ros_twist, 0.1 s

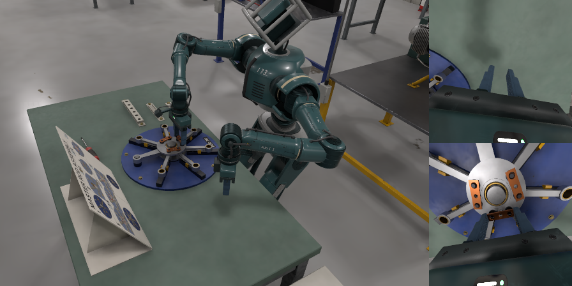R 456 45 83, 0 -1 -100, 18 -98 1, 55. L 406 429 140, 0 0 -100, 42 91 0, 28. Base. Camera 765 1191 955, -30 -74 -60, -94 34 4

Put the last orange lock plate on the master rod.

right_twist: {linear: {x: 0.000, y: 0.002, z: -0.022}, angular: {x: 0.00, y: 0.00, z: 0.00}}
right_gripper: {position: 0.045}
left_twist: {linear: {x: 0.000, y: 0.000, z: 0.000}, angular: {x: 0.00, y: 0.00, z: 0.00}}
left_gripper: {position: 0.028}
cmd_vel: {linear: {x: 0.000, y: 0.000}, angular: {z: 0.00}}
